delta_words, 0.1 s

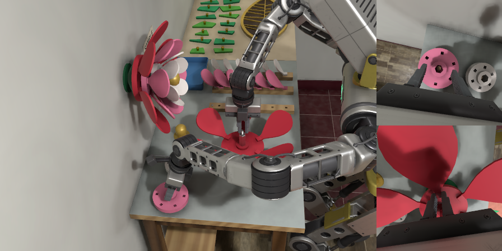R 91 969 980, 0 100 -2, 99 0 -15, 12. L -158 1018 787, -34 94 5, 16 0 99, 60. Base. Camera 1086, -7 69 72, 100 10 0

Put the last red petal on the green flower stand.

R down 5 close 4 L right 0 B500500500
